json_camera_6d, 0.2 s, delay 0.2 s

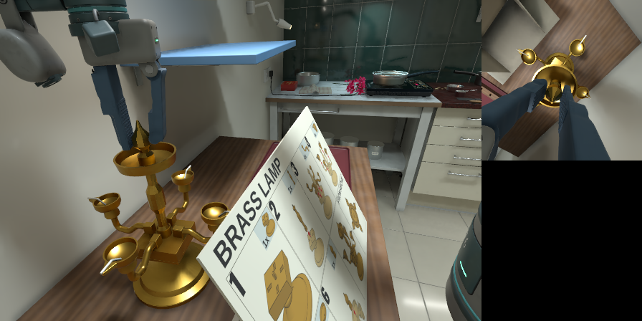R -157 -32 370, 5 89 45, -99 9 -6, 27. Base. Camera 412, -5 -89 -45
{"arm": {"position": [-0.157, -0.032, 0.370], "rotation": [0.097, 0.442, -0.892, -0.994, 0.089, -0.064], "gripper": 0.027}, "base": [0.000, 0.000, 0.000]}

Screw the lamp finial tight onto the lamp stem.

{"arm": {"position": [-0.153, -0.038, 0.381], "rotation": [-0.734, 0.342, -0.587, -0.677, -0.303, 0.671], "gripper": 0.000}, "base": [0.000, 0.000, 0.000]}
